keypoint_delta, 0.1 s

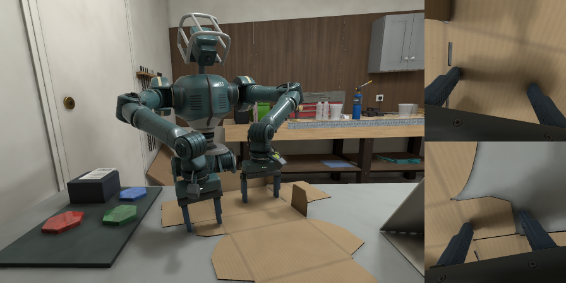R -35 315 490, 10 99 3, -97 10 -23, 69. L 145 317 629, 0 100 -1, -97 0 -24, 100. Base. Camera 331, -1 20 98, 100 4 0

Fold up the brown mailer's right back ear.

R500506498505500501496501499 L500515500503500503495500500 B500500500
